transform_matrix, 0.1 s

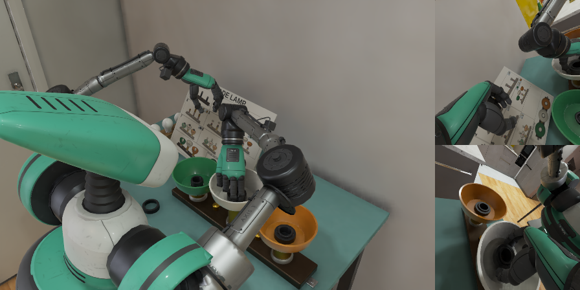R 418 -10 146, 0 -1 -100, -75 -67 1, 55, tips 15 12 124, 24 81 125, 6 83 125, -10 40 66, -21 39 60. L 539 229 273, 10 -10 -99, -70 70 -15, 27, tips 15 -25 125, 21 -68 125, 4 -67 125, -13 -68 122, -27 -71 109. Base. Camera -137 -504 823, 57 59 -57, 71 -70 -1
right matrix: 0.667 -0.745 -0.004 0.418 -0.745 -0.666 -0.008 -0.010 0.003 0.008 -1.000 0.146; gripper: 0.055; thumb: 0.015 0.012 0.124; index: 0.024 0.081 0.125; middle: 0.006 0.083 0.125; ring: -0.010 0.040 0.066; little: -0.021 0.039 0.060
left matrix: -0.711 -0.696 0.103 0.539 -0.704 0.703 -0.103 0.229 -0.001 -0.146 -0.989 0.273; gripper: 0.027; thumb: 0.015 -0.025 0.125; index: 0.021 -0.068 0.125; middle: 0.004 -0.067 0.125; ring: -0.013 -0.068 0.122; little: -0.027 -0.071 0.109
base: 0.000 0.000 0.000

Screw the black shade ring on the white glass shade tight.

right matrix: 0.666 -0.746 -0.003 0.418 -0.746 -0.666 -0.008 -0.010 0.003 0.008 -1.000 0.146; gripper: 0.046; thumb: 0.015 0.016 0.124; index: 0.024 0.075 0.125; middle: 0.006 0.077 0.125
left matrix: -0.711 -0.696 0.103 0.539 -0.704 0.703 -0.103 0.229 -0.001 -0.145 -0.989 0.273; thumb: 0.015 -0.025 0.124; index: 0.021 -0.069 0.125; ring: -0.013 -0.069 0.122; little: -0.027 -0.070 0.109
